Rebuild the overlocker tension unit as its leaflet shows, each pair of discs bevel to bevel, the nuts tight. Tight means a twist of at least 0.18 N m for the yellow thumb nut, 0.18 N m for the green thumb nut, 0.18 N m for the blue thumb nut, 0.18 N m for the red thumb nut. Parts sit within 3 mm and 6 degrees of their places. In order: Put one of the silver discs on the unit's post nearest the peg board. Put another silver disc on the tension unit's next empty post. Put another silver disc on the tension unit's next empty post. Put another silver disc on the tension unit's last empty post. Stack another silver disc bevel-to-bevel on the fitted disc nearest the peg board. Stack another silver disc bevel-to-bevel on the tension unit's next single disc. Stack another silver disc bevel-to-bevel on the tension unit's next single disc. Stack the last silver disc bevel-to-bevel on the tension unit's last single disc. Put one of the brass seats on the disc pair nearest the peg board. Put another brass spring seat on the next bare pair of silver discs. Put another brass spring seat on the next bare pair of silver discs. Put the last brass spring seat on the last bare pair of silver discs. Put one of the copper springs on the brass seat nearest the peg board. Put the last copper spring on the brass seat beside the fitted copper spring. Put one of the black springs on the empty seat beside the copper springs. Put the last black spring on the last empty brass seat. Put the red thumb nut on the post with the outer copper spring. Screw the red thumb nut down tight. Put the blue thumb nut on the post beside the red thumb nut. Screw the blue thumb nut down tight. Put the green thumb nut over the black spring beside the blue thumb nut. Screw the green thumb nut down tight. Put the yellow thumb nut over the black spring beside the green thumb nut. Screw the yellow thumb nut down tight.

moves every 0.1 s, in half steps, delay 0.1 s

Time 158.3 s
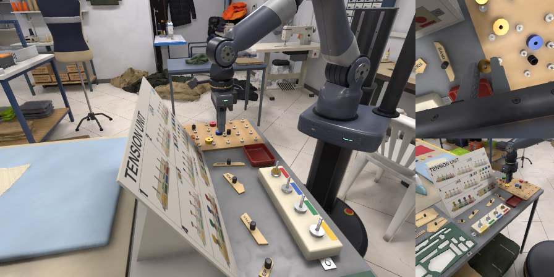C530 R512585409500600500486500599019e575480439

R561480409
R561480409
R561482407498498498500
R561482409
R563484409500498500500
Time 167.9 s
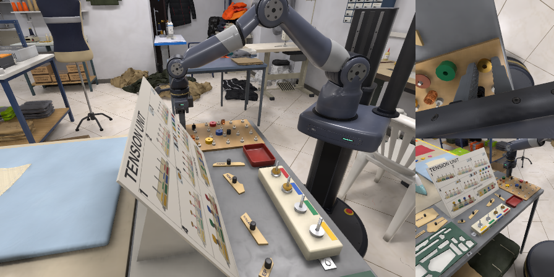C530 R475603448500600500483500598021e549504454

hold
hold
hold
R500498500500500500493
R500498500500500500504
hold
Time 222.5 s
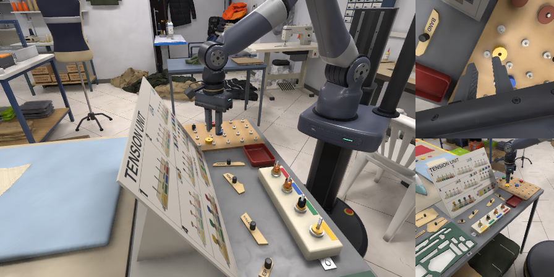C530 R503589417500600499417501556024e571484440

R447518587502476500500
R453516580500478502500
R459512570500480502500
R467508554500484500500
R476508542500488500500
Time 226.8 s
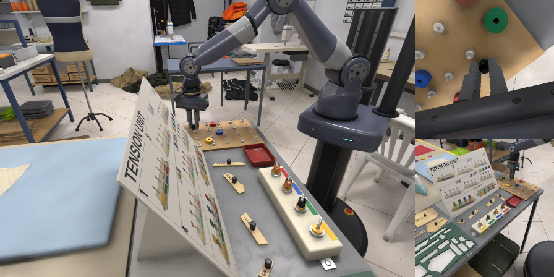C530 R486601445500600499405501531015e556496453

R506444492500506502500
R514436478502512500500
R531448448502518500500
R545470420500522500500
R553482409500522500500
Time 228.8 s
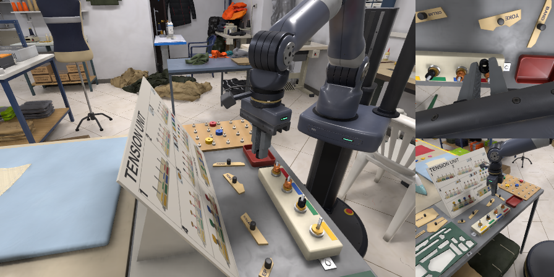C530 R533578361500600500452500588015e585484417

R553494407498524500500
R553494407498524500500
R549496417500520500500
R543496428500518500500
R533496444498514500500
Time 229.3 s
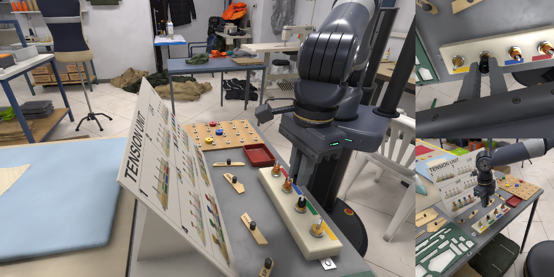C530 R547576336500600501472500596015e590492403

R524496456498512500500
R518498470498508500500
R512498480498506500500
R508498490
R504498494
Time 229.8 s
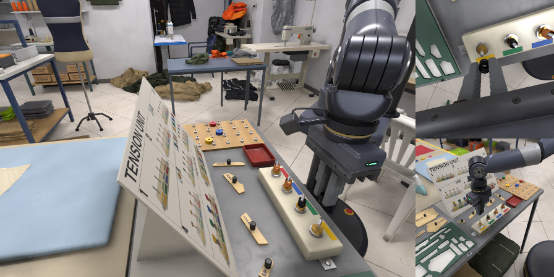C530 R553576325500600500482500598015e592497397

R502498498
hold
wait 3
R498498504
R498498506
hold
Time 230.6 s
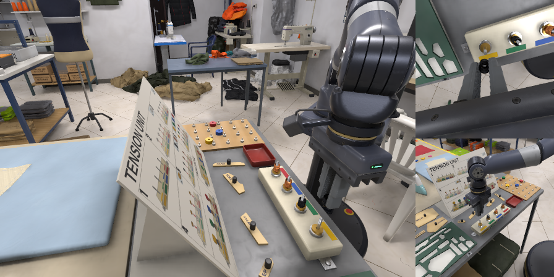C530 R554576324500600499482501598015e592498396

hold
hold
R500510502
R500522502
R500534502
R500542502
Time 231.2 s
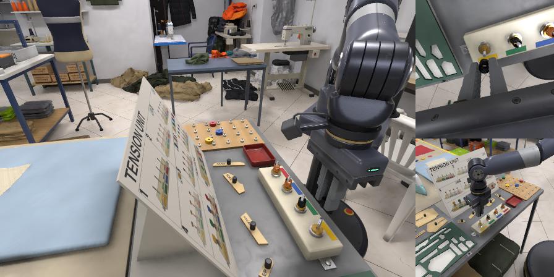C530 R554578324500600500482500598015e592498396

R502542504
R502538504
R500534502
R500530502
R500520502
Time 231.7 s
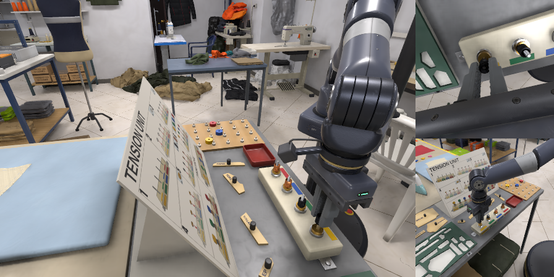C530 R554589324500600500482500598015e591502394

R500508504
hold
hold
hold
R500498502500500500510
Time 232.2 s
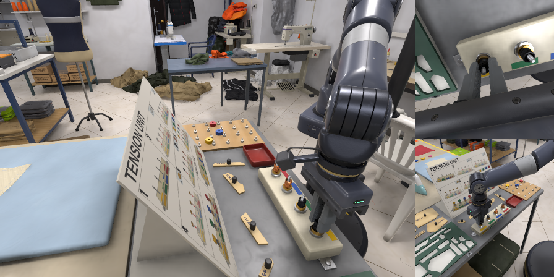C530 R554592324500600499482501598015e591502393

R500498502500500500509
hold
hold
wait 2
R500482502
R500460504
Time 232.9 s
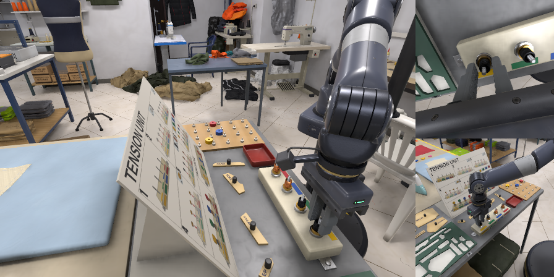C530 R554592324500600500482500598024e591503393

R496436514500498500500
R490426530500496500511
R477448562500494500500
R467480592500492500500
R461498604500490498500
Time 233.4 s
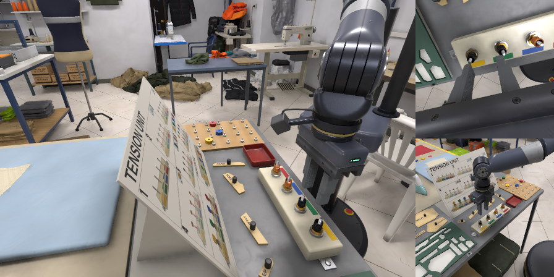C530 R550578333500600500479500598035e592494400

R461500604500490498500
R461500606502492500500
R463500606502492502500
R463502604500490500500
R461502606500490500500
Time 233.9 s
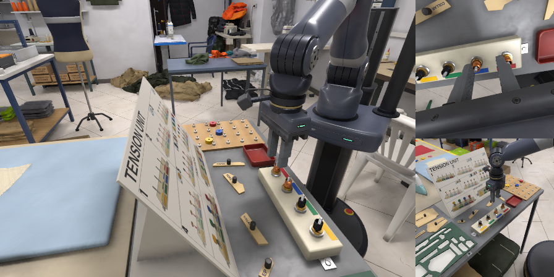C530 R539579361500600500470500595035e589482416

R461506604500492500500
R463510602500492500500
R463514602502490500500
R463516604502490500500
R463518602500492500500
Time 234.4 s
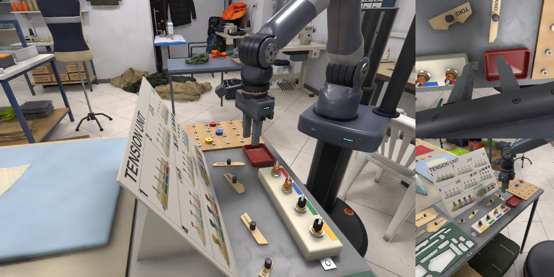C530 R529582389500600500461501592035e586477429

R463518600500492500500
R463518602502492502500
R463520602502492502500
R463518602500490500500
R463520604500490500500
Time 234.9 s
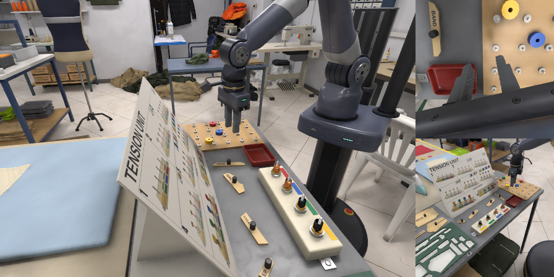C530 R519587416500600500454500589035e580476440

R463520602500492500500
R463518598502492500500
R467516590502492500500
R473516576500492500500
R477510560500494502500
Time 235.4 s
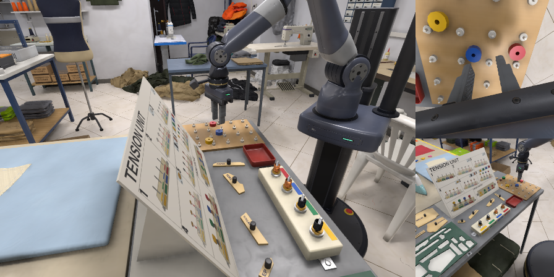C530 R509593442501600499447501585035e573479451

R484508548
R488506534502498500500
R492504524502498500500
R496502514
R498500510
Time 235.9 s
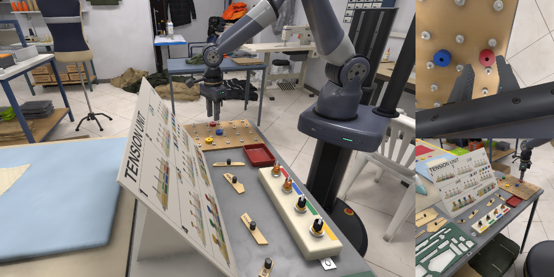C530 R505595453500600500445500583035e569482457

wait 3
R502500500
hold
R504500498
hold
R502500498
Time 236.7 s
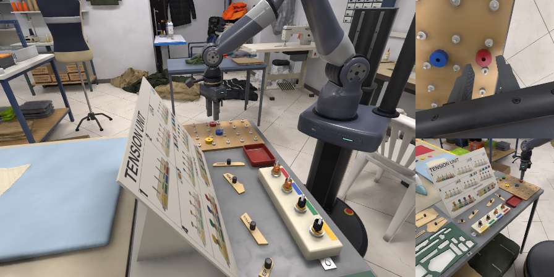C530 R505595453500600500445500583035e569482457

hold
hold
R500510500498498500500
R500522500
R500530502
R502528500
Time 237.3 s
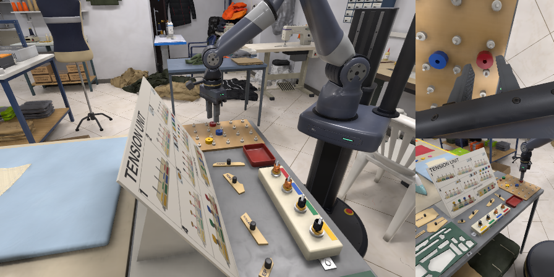C530 R505598453500600499444501583035e567483457

R502520500
R502510500
R500502500500500502500
hold
R502498500
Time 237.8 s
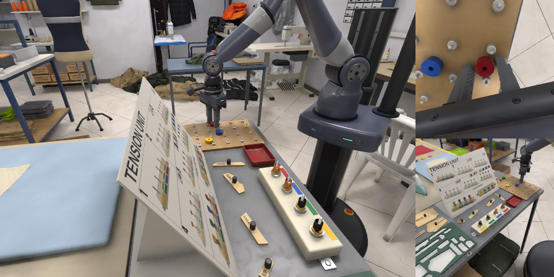C530 R505602453500600499444500583035e565485457

R502498500500500500493
hold
hold
R502500500500500500493
hold
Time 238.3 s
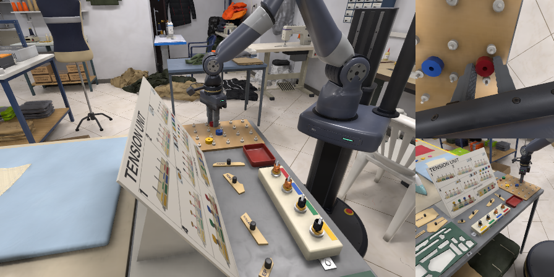C530 R505602453500600499444500583028e565485457

hold
hold
R502498500500500500493
R502498500500500500504
hold
R500500502
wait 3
R500482500
R502462498500498500500
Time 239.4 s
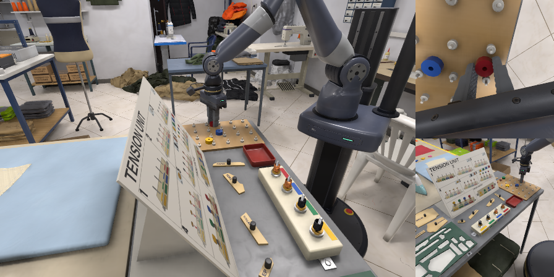C530 R505602453500600499444500583025e565485457

R506442490500488500500
R512436478500478500500
R522448456500470500500
R533468438500464500500
R537482428500462500500
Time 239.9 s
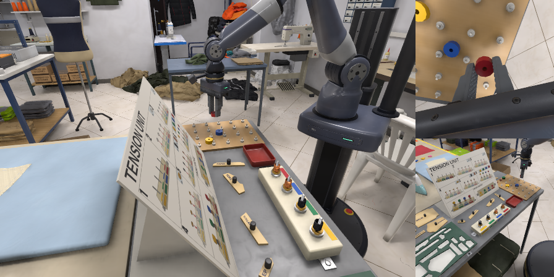C530 R507589448499600499432500574025e573479455

R537484426500462500500
R539486424500462498500
R539486424498462498500
R537486426498464500500
R539486424500464500500
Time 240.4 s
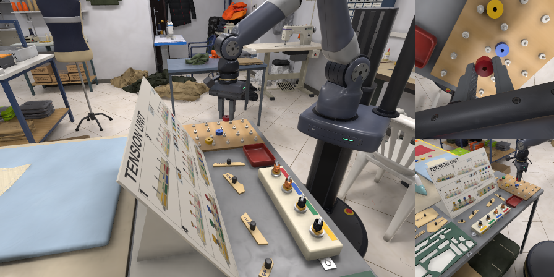C530 R517585428500600500411500545025e581475447

R539486424500462500500
R539486424498462500500
R537486426498462500500
R537486426500462500500
R537484424500462500500
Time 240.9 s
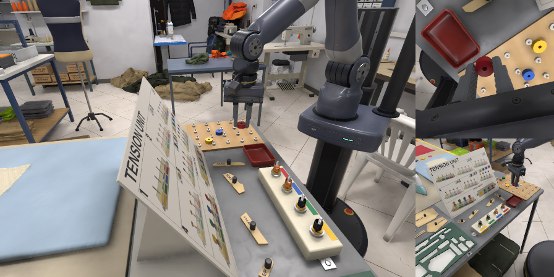C530 R527581407500600500401500511025e587473439

R537484426500464498500
R537486426498464498500
R537488426498464500500
R537486428500464500500
R535486430500466500500
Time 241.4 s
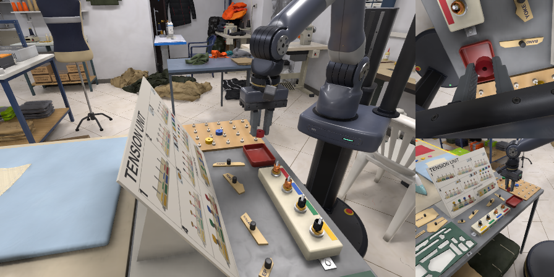C530 R537578386500600500403500476025e592473432

R531490442498470500500
R524492454498476500500
R516492466500482500500
R512494478500488498500
R506496488498494498500
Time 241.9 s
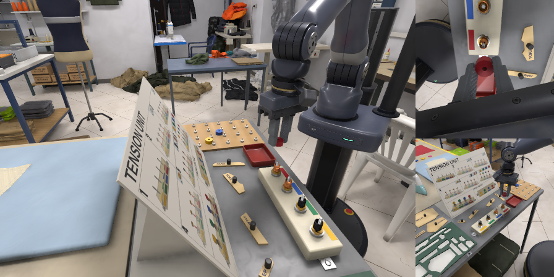C530 R545575371500600500412500452025e594475425

R504498494498496500500
hold
hold
R500498502
hold
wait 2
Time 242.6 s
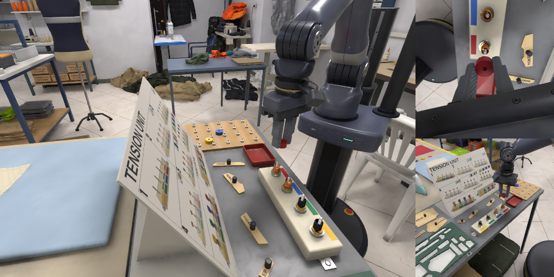C530 R545575369500600499414500449025e595475425

hold
R500498502
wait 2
R500512502
R500526504
R500540504
R500542502
R500538502
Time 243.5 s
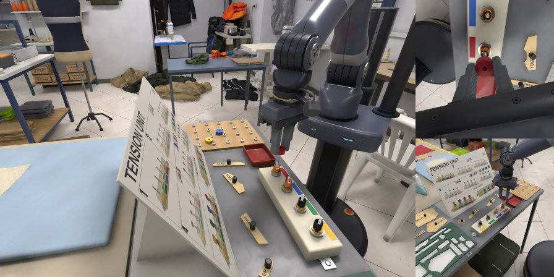C530 R545581370500600499414500449025e593476423

R500530502
R500520502
R502514502
R502508502
R500504502
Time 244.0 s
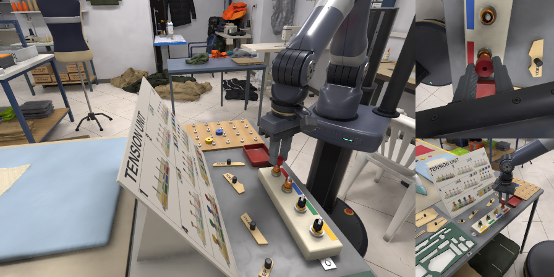C530 R545588370500600499414500449025e591479420

hold
hold
R500500502500542500500
R500500502500584500500
R500500502500602500500
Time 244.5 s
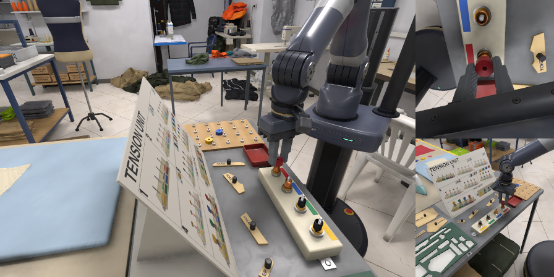C530 R545588370500600499405500469025e590479420

R500500502500600500500
R500500502500602500500
R500500502500602500500
R500500502500604500500
R500500502500602500500
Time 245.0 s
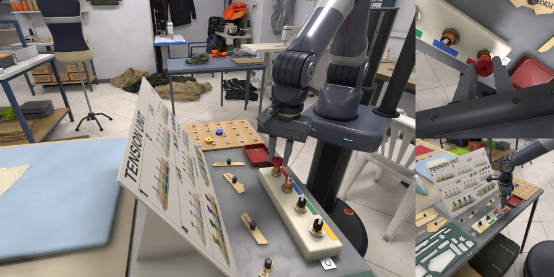C530 R545588369500600499419501559025e590479420

R500500502500602500500
R500500504500602500500
R500500504500604500500
R500500504500602498500
R500500504500602498500
